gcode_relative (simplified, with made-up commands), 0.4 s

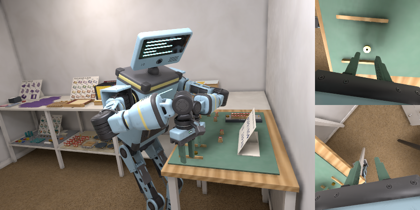R 540 -374 214, 0 1 -100, -14 -99 -1, 36. L 369 -45 74, 0 0 -100, 98 19 0, 37. Base. Camera 941 -953 633, -64 71 -29, 76 64 -11

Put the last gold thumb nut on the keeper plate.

T2 G91 G1 X-0.7 Y-0.3 Z-3.7 A-0.1 B0.5 C-2.4 S37.5
